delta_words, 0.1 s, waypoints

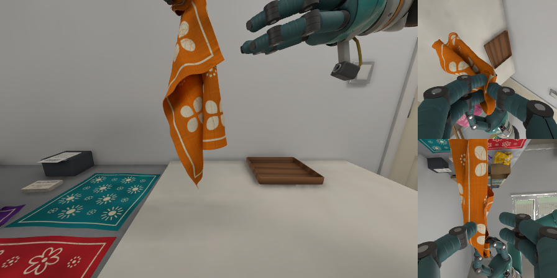R 64 -82 233, -97 25 -1, 1 0 -100, 27, tips 0 -21 144, 12 23 146, -12 23 146. L -48 -158 251, 46 79 41, 36 -59 73, 0, tips 0 8 143, 12 -8 145, -12 -8 145. Base. Head 0 14. Camera 1074, 0 24 97, 100 0 0

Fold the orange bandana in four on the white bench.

R left 5 up 2 tipaway 0 open 3t500497502i500501501m500500501 L right 0t500493496i500508497m500506498 B499499500 E500502
